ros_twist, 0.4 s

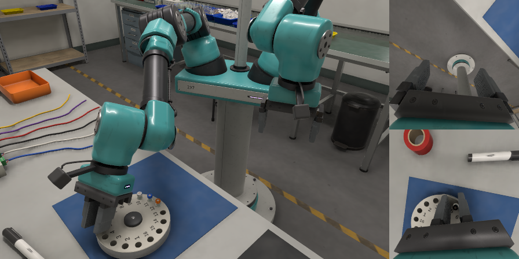R 935 -48 47, 52 -5 -85, -9 -100 0, 19. L 654 257 162, 0 0 -100, 0 -100 0, 94. Camera 1232 265 500, -79 -30 -53, -36 93 0

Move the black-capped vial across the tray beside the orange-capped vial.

right_twist: {linear: {x: -0.001, y: 0.000, z: -0.003}, angular: {x: 0.01, y: -0.02, z: 0.00}}
right_gripper: {position: 0.008}
left_twist: {linear: {x: 0.000, y: 0.000, z: 0.000}, angular: {x: 0.00, y: 0.00, z: 0.00}}
left_gripper: {position: 0.094}
